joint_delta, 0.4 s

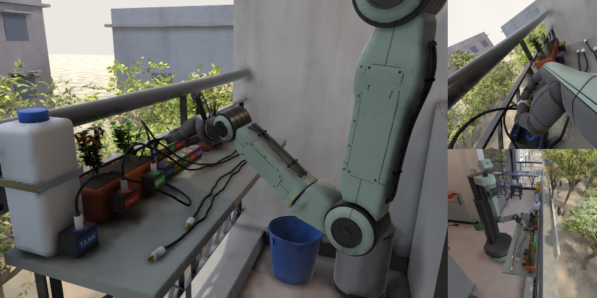R joints -4 -2 124 -15 -53 87, 659 28 110, 77 47 -43, 52 -86 0, 1, tips 21 42 129, 24 69 131, 8 54 75, -13 52 67. Torso joints 536. Base. Camera -155 613 371, 68 -68 -28, -70 -71 0

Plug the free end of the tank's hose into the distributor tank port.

R595570513678347252499t502511495i502489494m500500500r500500500 B500500500
